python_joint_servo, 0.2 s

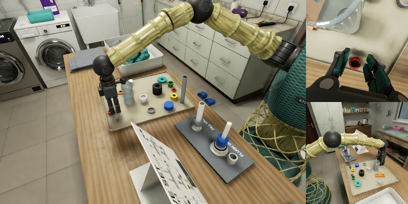R joints 126 31 11 59 -30 -68 10, 907 -565 42, 0 -1 -100, 29 96 -1, 49. Torso joints 456. Camera 1102 39 612, -43 -60 -67, -79 61 -3
arm.servo_j([2.202, 0.541, 0.194, 1.027, -0.516, -1.193, 0.166])
arm.gripper.move(0.049)
torso.move(0.456)

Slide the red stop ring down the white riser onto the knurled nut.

arm.servo_j([2.193, 0.542, 0.193, 1.029, -0.515, -1.181, 0.166])
